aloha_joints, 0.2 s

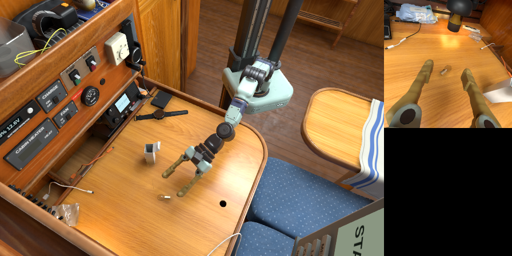R joints 45 53 64 -81 21 -89, 403 -459 831, 32 -82 -47, -93 -37 0, 62. Torso joints 529. Camera 693 -524 1562, -53 20 -82, 30 95 4
[0.794, 0.917, 1.113, -1.410, 0.358, -1.545, 0.62, 0.529]

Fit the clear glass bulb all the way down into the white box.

[0.794, 0.917, 1.111, -1.395, 0.357, -1.558, 0.62, 0.529]
